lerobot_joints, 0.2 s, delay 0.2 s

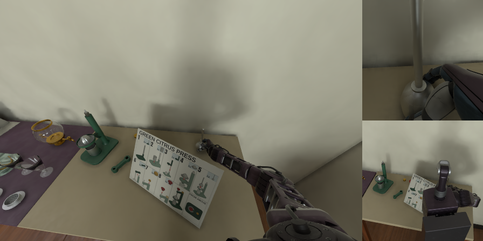R joints 28 40 -54 67 -2 -24 121, 579 -269 19, 45 45 -77, 71 -70 0, 61, tips 13 2 105, 20 74 105, 5 77 105, -8 33 56, -18 33 50. Torso joints 782. Base. Head -14 43. Camera 131 -23 708, 71 -18 -68, -25 -97 0
{"j1.pos": 28.0, "j2.pos": 40.2, "j3.pos": -54.0, "j4.pos": 66.6, "j5.pos": -1.6, "j6.pos": -24.0, "j7.pos": 121.3, "grip.pos": 76, "thumb_x.pos": 12.8, "thumb_y.pos": 1.9, "thumb_z.pos": 104.5, "index_x.pos": 19.9, "index_y.pos": 74.2, "index_z.pos": 105.3, "middle_x.pos": 5.4, "middle_y.pos": 77.2, "middle_z.pos": 105.4, "ring_x.pos": -8.2, "ring_y.pos": 33.5, "ring_z.pos": 55.7, "little_x.pos": -17.8, "little_y.pos": 32.7, "little_z.pos": 49.9, "t1.pos": 781.6, "forward.pos": 0.0, "left.pos": 0.0, "turn_left.pos": 0.0, "pan.pos": -14.3, "tilt.pos": 43.0}

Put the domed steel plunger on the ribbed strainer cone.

{"j1.pos": 28.1, "j2.pos": 40.0, "j3.pos": -54.0, "j4.pos": 66.5, "j5.pos": -1.6, "j6.pos": -24.1, "j7.pos": 121.2, "grip.pos": 54, "thumb_x.pos": 13.7, "thumb_y.pos": 19.8, "thumb_z.pos": 104.4, "index_x.pos": 18.9, "index_y.pos": 66.1, "index_z.pos": 105.4, "middle_x.pos": 5.3, "middle_y.pos": 68.5, "middle_z.pos": 104.5, "ring_x.pos": -8.2, "ring_y.pos": 33.9, "ring_z.pos": 55.3, "little_x.pos": -17.3, "little_y.pos": 32.8, "little_z.pos": 49.2, "t1.pos": 781.5, "forward.pos": 0.0, "left.pos": 0.1, "turn_left.pos": 0.0, "pan.pos": -14.3, "tilt.pos": 43.0}
